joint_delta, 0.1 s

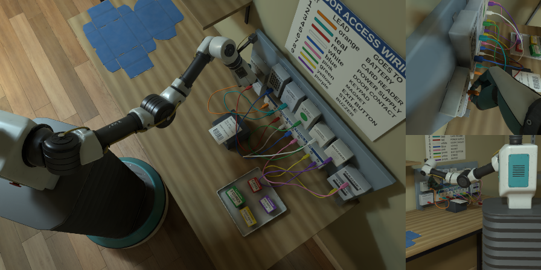R joints 55 29 46 -13 -89 127, 564 -615 166, 55 -18 -82, -68 -67 -31, 0, tips 8 40 122, 15 60 126, 7 45 63, -10 43 56, -22 42 51. Torso joints 387. Base. Camera -108 -664 1216, 33 15 -93, 29 -95 -5

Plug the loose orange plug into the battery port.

R515495473496524503500t511535481i509459476r500500500l501499501 B500500500
